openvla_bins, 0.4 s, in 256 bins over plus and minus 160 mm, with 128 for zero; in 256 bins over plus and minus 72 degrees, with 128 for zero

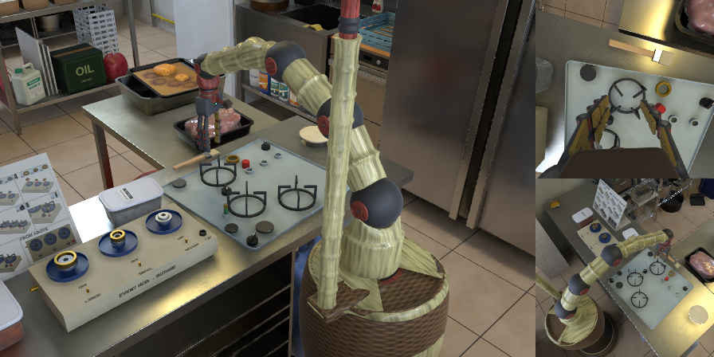R -199 -130 1922, -1 84 54, 53 -45 72, 63. Camera 1960, 1 -84 -54

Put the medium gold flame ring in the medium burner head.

167 123 202 128 126 126 123
